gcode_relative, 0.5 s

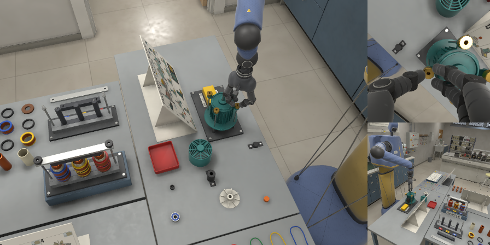R 583 -299 203, -1 0 -100, 71 -71 0, 11, tips 0 -18 176, 15 16 178, -15 16 178. Base. Camera 1033 484 1357, -15 -54 -83, -96 27 0

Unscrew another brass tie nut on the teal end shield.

G91 G1 X0.1 Y-0.6 Z-4.0 A-0.1 B-0.3 C-51.2 S21.2
